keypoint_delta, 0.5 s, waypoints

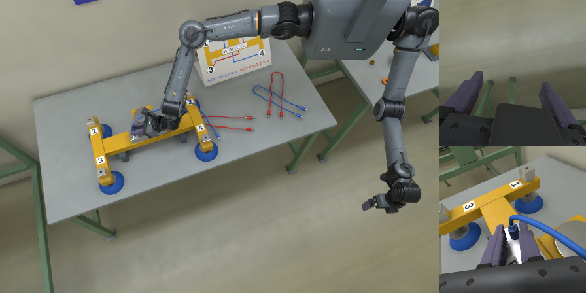R -372 1166 639, -88 48 3, 4 0 100, 23. L 672 1199 298, 0 100 0, -100 0 -1, 94. Base. Camera 1335, 1 90 43, 100 -1 0

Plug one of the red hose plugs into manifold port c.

R538479501504509491505509512 L500500500 B500500500
